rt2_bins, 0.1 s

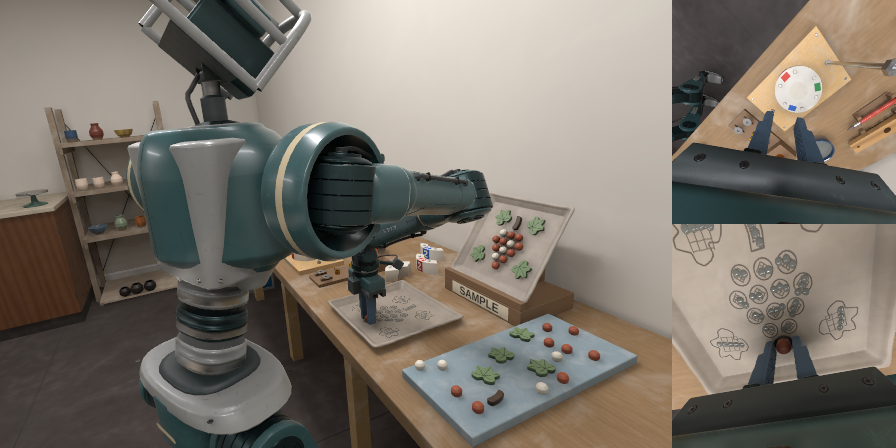R 384 6 18, 0 0 -100, -41 -91 0, 24. L 591 460 222, 1 -1 -100, 99 17 1, 30. Base. Camera -327 -569 528, 70 66 -27, 66 -75 -8

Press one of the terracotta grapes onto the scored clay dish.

0 128 128 130 128 128 128 176 128 128 128 128 128 128 186 128 128 128
